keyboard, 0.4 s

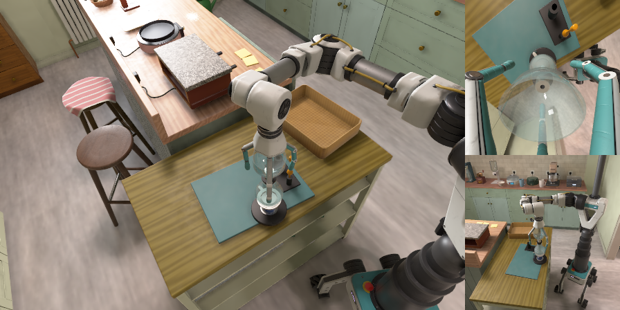R 40 738 487, -1 100 -1, 83 0 -56, 134, tips 0 -73 199, 64 37 199, -64 37 200. Base. Camera 955, -7 78 62, 100 9 0

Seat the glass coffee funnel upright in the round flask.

> d1 f24
